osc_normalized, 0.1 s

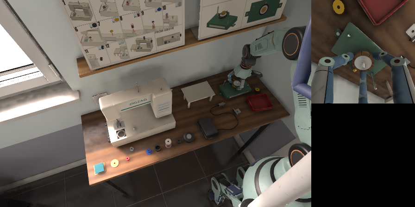R 511 -134 825, 0 0 -100, -19 98 0, 53, tips 0 -35 146, 30 17 147, -30 17 147. Base. Camera -41 505 1740, 53 -11 -84, -30 -95 -6

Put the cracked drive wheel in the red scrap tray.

[0.000, 0.000, 0.003, 0.000, 0.000, 0.000, 0.50, 0.000, 0.011, -0.004, -0.014, -0.009, -0.004, 0.012, -0.006, -0.004, 0.000, 0.000, 0.000]
